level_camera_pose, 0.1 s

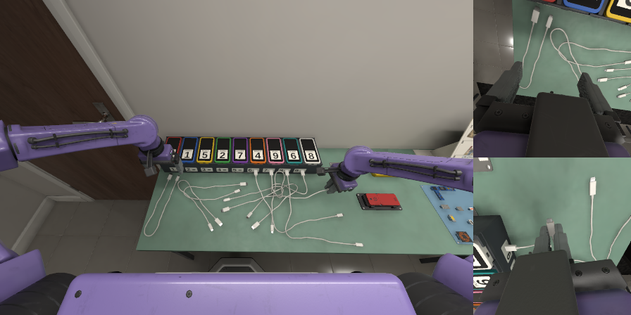R 374 656 304, 0 100 0, 14 0 -99, 11. L -258 564 338, 0 100 0, 100 0 0, 94. Base. Head 0 55. Camera 1542, 0 82 57, 100 0 0
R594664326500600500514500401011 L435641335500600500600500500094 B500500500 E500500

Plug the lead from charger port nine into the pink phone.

R583662330500600500541500409000
